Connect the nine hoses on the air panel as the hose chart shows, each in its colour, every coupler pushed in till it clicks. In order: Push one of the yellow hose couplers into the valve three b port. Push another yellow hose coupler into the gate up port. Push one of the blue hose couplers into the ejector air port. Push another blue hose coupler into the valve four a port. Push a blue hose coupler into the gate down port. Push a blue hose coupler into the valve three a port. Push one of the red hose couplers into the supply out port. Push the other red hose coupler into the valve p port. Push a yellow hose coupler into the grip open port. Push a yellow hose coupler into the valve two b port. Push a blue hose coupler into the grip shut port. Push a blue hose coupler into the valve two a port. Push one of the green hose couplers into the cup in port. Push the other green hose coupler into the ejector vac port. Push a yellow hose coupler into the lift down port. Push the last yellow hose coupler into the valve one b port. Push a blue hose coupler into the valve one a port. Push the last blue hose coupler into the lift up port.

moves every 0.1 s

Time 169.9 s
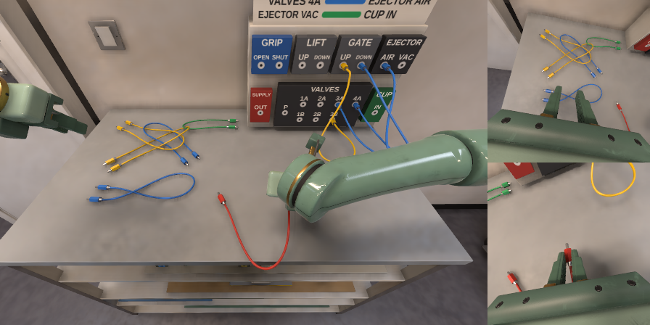C546 R529604325510580560599500484012e594549296 L418564331507582557599500489028e364530249 E500546

R531527500496503500500
R526521500497502501500
R515511499
hold
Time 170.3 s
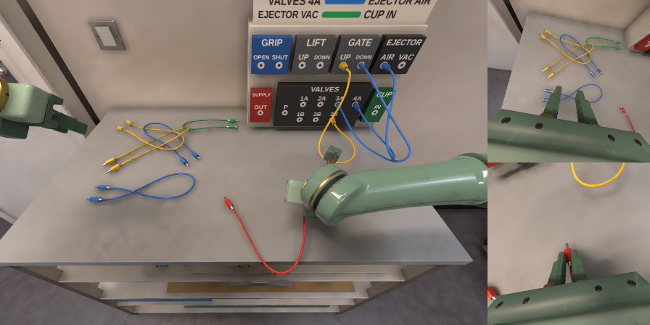C546 R538611325510582557598500482012e604555289 L418564331506582557599500489028e364530249 E500546

hold
R499500500
hold
R500497500
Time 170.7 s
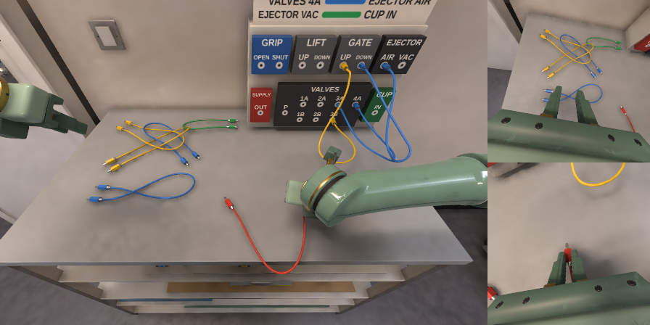C546 R538611325510582557598500482012e604555289 L418564331506582557599500489028e364530249 E500546

R498482501
R496466503
R491457508501499499500
R485453513503499499500
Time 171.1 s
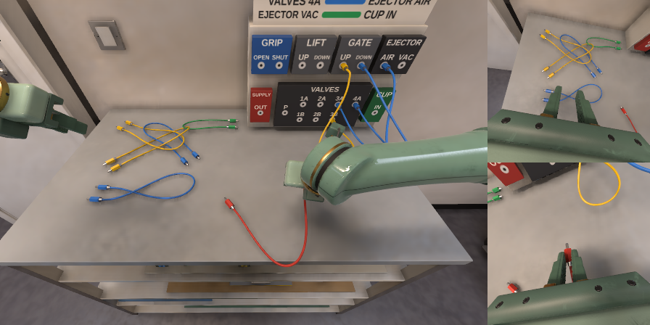C546 R536599327510581557598500483012e603547291 L418564331506582557599500489028e364530249 E500546

R480452518504498499500
R477454521505498499500
R474456524505498499500
R472459525506497500500
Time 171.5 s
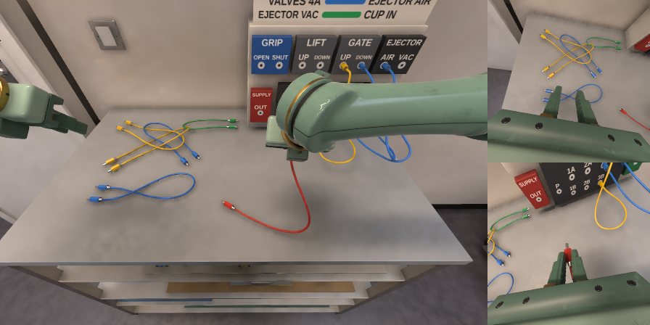C546 R526578336510577563599499485012e593535296 L418564331506582557599500489028e364530249 E500546

R471460526506497500500
R470460527506497500500
R469460527507497500500
R469460527507496500500
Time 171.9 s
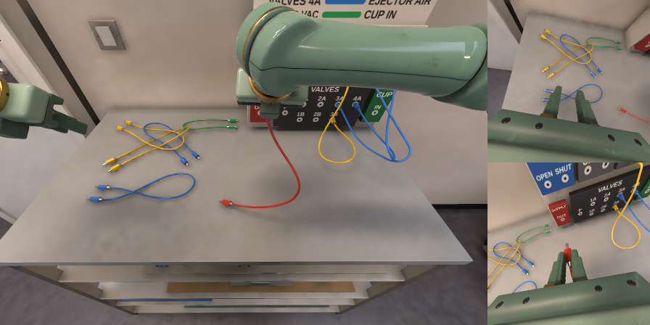C546 R511559350507571570599500490012e581527300 L418564331506582557599500489028e365530249 E500546

R470460527507496500500
R470460527507497500500
R470460527507497500500
R470460527507497500500
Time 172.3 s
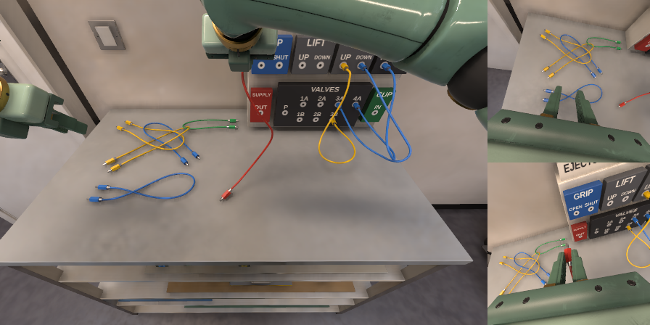C546 R498541362504564576600500494012e567522301 L418564331506582557599500489028e365530249 E500546

R472463525507497500500
R475467522506497500500
R479471519505497500500
R484477515505498500500
